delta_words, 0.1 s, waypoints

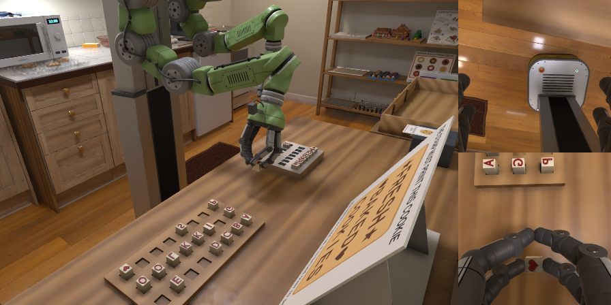R 59 402 733, -28 88 -38, -80 0 60, 0, tips 18 -6 146, 18 7 146, -18 15 146, -18 -18 146. L 158 359 1226, 0 100 0, -46 0 -89, 126, tips 18 74 147, 18 -74 147, -18 -74 147, -18 74 147. Base. Camera 486, -1 46 89, 100 2 0

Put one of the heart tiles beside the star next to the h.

R right 52 away 61 tipaway 1t500502499i500495498m500496498r500503499 L right 0 tipaway 0 B500500500
